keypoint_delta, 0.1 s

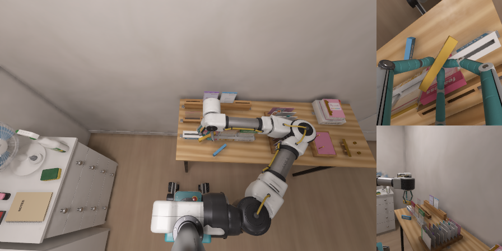R 107 911 358, 2 100 -6, -41 6 91, 12, tips 0 -16 199, 8 8 198, -7 8 197. Base. Camera 1063, 0 91 43, 100 0 0

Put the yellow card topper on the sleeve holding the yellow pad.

R546476515490501508508500489t500511496i493492497m505493498 B500500500
